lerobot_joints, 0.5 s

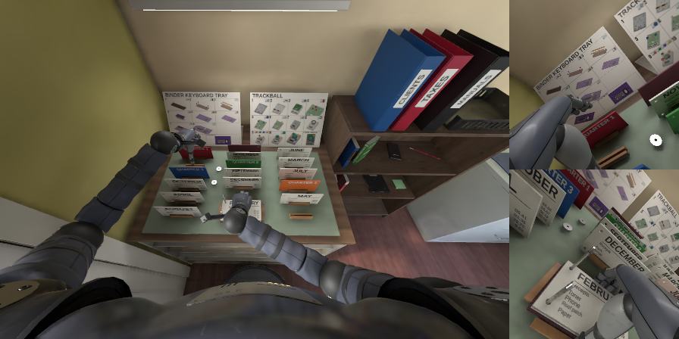R joints 11 1 -61 95 -25 -82 61, 405 61 30, 5 -5 -100, 100 0 5, 88, tips 14 -7 124, 21 95 125, 4 96 125, -13 95 121, -27 91 109. L joints 30 38 -33 99 22 -63 35, 619 255 174, 17 0 -99, -99 1 -17, 96, tips 15 20 119, 21 -111 122, 4 -113 121, -13 -114 118, -29 -111 98. Torso joints 865. Base. Head 0 54. Camera 123 0 716, 58 0 -81, 0 -100 0
{"right_j1.pos": 11.3, "right_j2.pos": 1.5, "right_j3.pos": -61.2, "right_j4.pos": 94.7, "right_j5.pos": -25.5, "right_j6.pos": -82.0, "right_j7.pos": 60.8, "right_grip.pos": 92, "right_thumb_x.pos": 14.2, "right_thumb_y.pos": -7.3, "right_thumb_z.pos": 124.0, "right_index_x.pos": 21.2, "right_index_y.pos": 95.2, "right_index_z.pos": 125.2, "right_middle_x.pos": 4.2, "right_middle_y.pos": 96.4, "right_middle_z.pos": 125.2, "right_ring_x.pos": -12.6, "right_ring_y.pos": 95.3, "right_ring_z.pos": 121.2, "right_little_x.pos": -27.4, "right_little_y.pos": 91.2, "right_little_z.pos": 108.5, "left_j1.pos": 29.6, "left_j2.pos": 38.0, "left_j3.pos": -32.7, "left_j4.pos": 98.5, "left_j5.pos": 22.5, "left_j6.pos": -63.1, "left_j7.pos": 34.5, "left_grip.pos": 100, "left_thumb_x.pos": 14.8, "left_thumb_y.pos": 19.5, "left_thumb_z.pos": 118.9, "left_index_x.pos": 21.2, "left_index_y.pos": -111.3, "left_index_z.pos": 121.9, "left_middle_x.pos": 4.0, "left_middle_y.pos": -113.4, "left_middle_z.pos": 121.3, "left_ring_x.pos": -12.6, "left_ring_y.pos": -113.8, "left_ring_z.pos": 117.6, "left_little_x.pos": -28.5, "left_little_y.pos": -111.2, "left_little_z.pos": 97.5, "t1.pos": 864.7, "forward.pos": 0.0, "left.pos": 0.0, "turn_left.pos": 0.0, "pan.pos": 0.1, "tilt.pos": 54.4}

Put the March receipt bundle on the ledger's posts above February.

{"right_j1.pos": 13.6, "right_j2.pos": 0.4, "right_j3.pos": -60.0, "right_j4.pos": 105.0, "right_j5.pos": -23.8, "right_j6.pos": -92.8, "right_j7.pos": 54.8, "right_grip.pos": 100, "right_thumb_x.pos": 15.1, "right_thumb_y.pos": -20.2, "right_thumb_z.pos": 118.5, "right_index_x.pos": 21.3, "right_index_y.pos": 111.6, "right_index_z.pos": 120.7, "right_middle_x.pos": 4.1, "right_middle_y.pos": 112.2, "right_middle_z.pos": 121.8, "right_ring_x.pos": -12.7, "right_ring_y.pos": 113.3, "right_ring_z.pos": 117.8, "right_little_x.pos": -27.9, "right_little_y.pos": 107.6, "right_little_z.pos": 100.0, "left_j1.pos": 29.6, "left_j2.pos": 37.9, "left_j3.pos": -32.7, "left_j4.pos": 98.5, "left_j5.pos": 22.5, "left_j6.pos": -63.1, "left_j7.pos": 34.5, "left_grip.pos": 100, "left_thumb_x.pos": 15.2, "left_thumb_y.pos": 19.0, "left_thumb_z.pos": 119.5, "left_index_x.pos": 21.3, "left_index_y.pos": -115.5, "left_index_z.pos": 119.5, "left_middle_x.pos": 4.1, "left_middle_y.pos": -112.8, "left_middle_z.pos": 121.1, "left_ring_x.pos": -12.7, "left_ring_y.pos": -113.6, "left_ring_z.pos": 117.9, "left_little_x.pos": -28.6, "left_little_y.pos": -111.2, "left_little_z.pos": 97.6, "t1.pos": 864.7, "forward.pos": 0.0, "left.pos": 0.0, "turn_left.pos": 0.0, "pan.pos": 0.1, "tilt.pos": 54.4}
